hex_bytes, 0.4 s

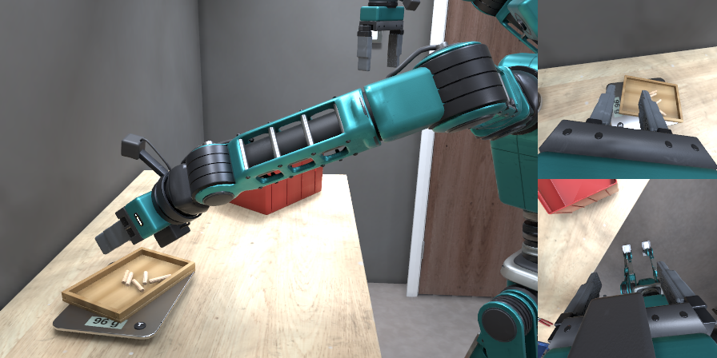R 249 128 1187, 0 100 0, 76 0 65, 94. L -216 314 673, -72 57 40, 49 0 87, 40. Camera 482, 0 32 95, 100 0 0

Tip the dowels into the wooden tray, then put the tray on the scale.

8007FF8008008008000007C38026DE800800800936
